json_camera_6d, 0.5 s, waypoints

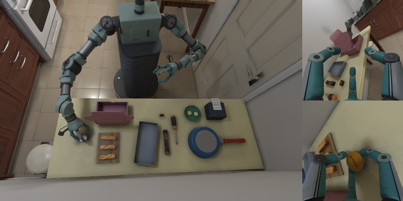R -427 237 998, 25 85 47, -42 -34 84, 41, tips 0 -25 144, 28 12 145, -28 12 145. L 47 -172 1089, -87 45 -20, -48 -71 51, 67, tips 0 42 146, 36 -21 146, -36 -21 146. Base. Camera 1079, 10 -40 -91
{"right": {"position": [-0.427, 0.237, 0.998], "rotation": [-0.872, 0.407, -0.273, -0.423, -0.344, 0.838], "gripper": 0.041, "thumb": [0.000, -0.025, 0.144], "index": [0.028, 0.012, 0.145], "middle": [-0.028, 0.012, 0.145]}, "left": {"position": [0.047, -0.172, 1.089], "rotation": [-0.092, -0.544, -0.834, -0.484, -0.708, 0.515], "gripper": 0.067, "thumb": [0.000, 0.042, 0.146], "index": [0.036, -0.021, 0.146], "middle": [-0.036, -0.021, 0.146]}, "base": [0.000, 0.000, 0.000]}

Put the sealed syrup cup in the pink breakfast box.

{"right": {"position": [-0.451, 0.150, 0.955], "rotation": [-0.871, 0.403, -0.279, -0.429, -0.352, 0.832], "gripper": 0.049, "thumb": [0.000, -0.032, 0.146], "index": [0.028, 0.018, 0.147], "middle": [-0.028, 0.019, 0.147]}, "left": {"position": [0.047, -0.172, 1.089], "rotation": [-0.091, -0.545, -0.833, -0.484, -0.707, 0.516], "gripper": 0.068, "thumb": [0.000, 0.042, 0.147], "index": [0.036, -0.021, 0.147], "middle": [-0.036, -0.021, 0.147]}, "base": [0.000, 0.000, 0.000]}
